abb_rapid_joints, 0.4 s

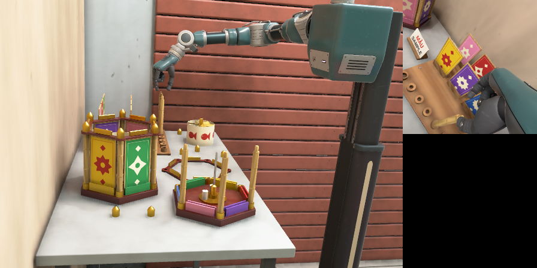R joints 54 77 -60 77 104 -50 -35, 551 -463 220, 0 0 -100, 90 43 1, 22, tips 15 21 125, 15 73 126, 6 43 74, -10 40 66, -22 39 60. Torso joints 776. Base. Camera 666 1198 514, -17 -95 -28, -99 15 7
MoveAbsJ [53.9,76.6,-60.4,77.4,103.8,-50.1,-34.8], vmax, fine, tool0;
g_MoveTo 22.4;
Set_thumb [15.2,20.8,124.7];
Set_index [14.7,73.0,125.8];
Set_middle [6.2,43.4,73.9];
Set_ring [-10.1,40.5,65.9];
Set_little [-21.7,39.4,59.6];
Set_torso [776.5];
Set_base [0.0,0.0,0.0];

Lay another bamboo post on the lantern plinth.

MoveAbsJ [53.5,75.6,-63.6,73.6,106.1,-46.8,-38.0], vmax, fine, tool0;
g_MoveTo 22.2;
Set_thumb [15.4,21.0,124.7];
Set_index [14.6,72.6,125.8];
Set_middle [6.3,43.7,73.6];
Set_little [-21.6,39.5,59.4];
Set_torso [777.3];
Set_base [-0.1,0.0,0.0];
